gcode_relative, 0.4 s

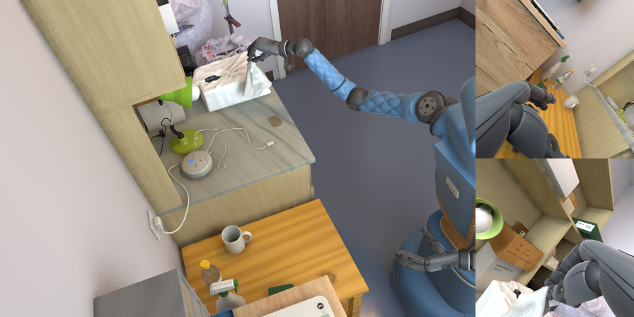R 595 -794 1005, 55 -46 -69, 54 -44 72, 0, tips 16 40 124, 24 52 125, 6 52 125, -13 48 121. L 355 20 705, 32 -94 -13, -94 -33 12, 96, tips 17 13 122, 29 -106 124, 6 -107 125, -18 -107 121. Camera 858 520 1914, -5 -67 -74, -94 28 -19

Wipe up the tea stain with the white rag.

T1 G91 G1 X-0.1 Y-2.2 Z-0.3 A0.3 B0.1 C-0.2 S0.0
